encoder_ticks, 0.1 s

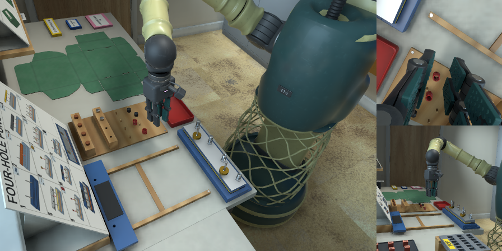R joints 131 43 53 111 -65 -74 -35, 681 -190 126, 0 1 -100, 100 0 0, 24. Torso joints 441. Base. Camera 1132 300 756, -55 -45 -70, -70 71 11
3534,2538,2650,3315,1309,1206,1652,24,441,0,0,2048

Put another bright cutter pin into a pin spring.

3522,2564,2638,3270,1293,1191,1592,24,441,0,0,2048
